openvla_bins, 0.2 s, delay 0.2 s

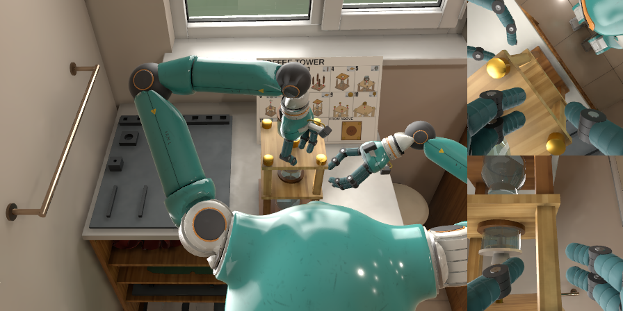R 268 48 1217, -82 42 38, 6 73 -68, 36, tips 0 -27 145, 12 26 147, -12 26 147. L 158 -6 1090, 17 62 77, -63 67 -40, 34, tips 0 26 145, 12 -25 146, -12 -25 146. Base. Camera 1971, -4 -68 -74

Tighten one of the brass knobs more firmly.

124 131 130 128 134 135 74 128 128 128 128 128 128 128 128 128 140 128 138 129 143 154 69 128 128 128 128 128 128 128 128 128 128 128 128
